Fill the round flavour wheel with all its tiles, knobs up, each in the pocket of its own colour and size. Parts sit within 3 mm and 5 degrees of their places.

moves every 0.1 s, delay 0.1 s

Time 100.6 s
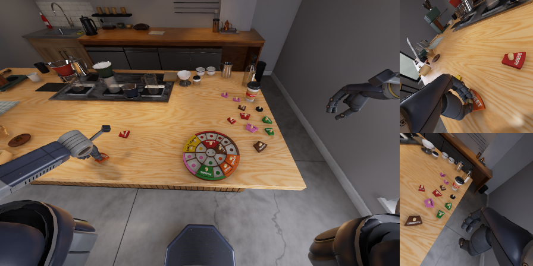C549 R616573338500600500504500600020t515529624i524564625m506564625r490540566l479539560e618577259 L376634332500600500583500445007t515466625i524443625m507445625r490460565l479461559e369560247

L500483499
L500480499
L500479499
L500482498
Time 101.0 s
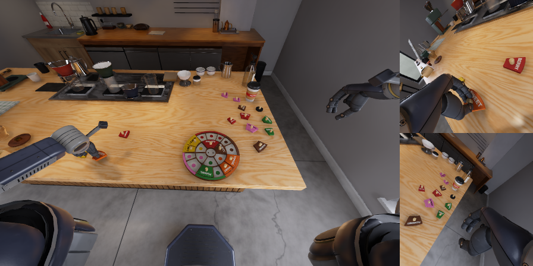C549 R616573338500600500504500600020t515529624i524564625m506564625r490540566l479539560e618577259 L376627333500600500583500445007t515466625i524443625m507445625r490460565l479461558e369557246

L500488499e500490501
L500493499
hold
hold
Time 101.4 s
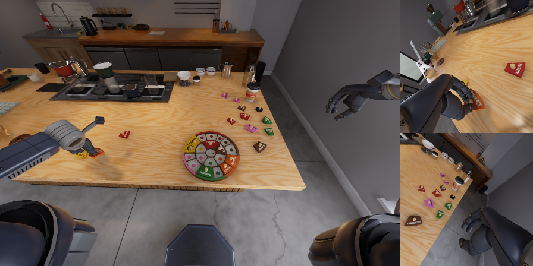C549 R616574338500600500504500600020t515529624i524564625m506564625r490540566l479539560e618577259 L376623332500600500583500445007t515466625i524443625m507445625r490460565l479461558e369554245

hold
L507499499
L517498499500502500500
L534498500500505500500
